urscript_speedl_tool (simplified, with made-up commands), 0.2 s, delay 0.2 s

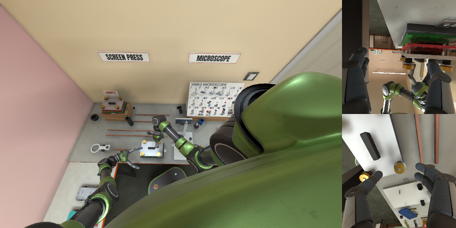R -94 903 296, 0 100 0, 22 0 97, 70, tips 0 -45 146, 12 43 147, -12 42 147. L -250 949 177, 92 40 -1, 3 -2 100, 126, tips 0 75 146, 12 -74 147, -12 -74 147. Base. Camera 1021, 0 85 52, 100 0 0

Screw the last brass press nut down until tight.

right: speedl(in_tool([0.000, 0.000, 0.000, 0.00, 0.00, 0.00]), a=5)
right: rq_move(178)
right: set_thumb([0.000, 0.019, 0.000])
right: set_index([0.000, -0.018, 0.000])
right: set_middle([0.000, -0.015, 0.000])
left: speedl(in_tool([0.003, 0.000, 0.002, 0.00, 0.00, 0.00]), a=5)
left: rq_move(1)
left: set_thumb([0.000, 0.000, 0.000])
left: set_index([0.000, 0.000, 0.000])
left: set_middle([0.000, 0.000, 0.000])
set_base([0.000, 0.000, 0.00])
